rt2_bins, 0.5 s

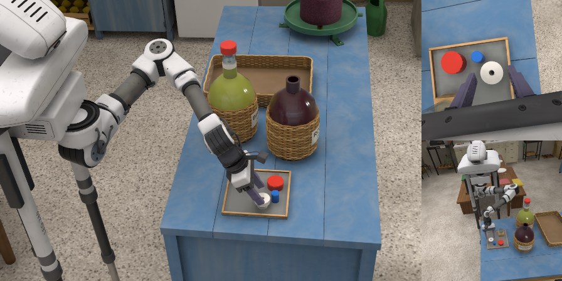R 712 61 927, 45 7 -89, 14 -99 -1, 55. Base. Camera 904 -1143 2167, -20 74 -65, 98 19 -7

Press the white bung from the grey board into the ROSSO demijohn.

0 133 129 113 128 128 128 127 128 128 128
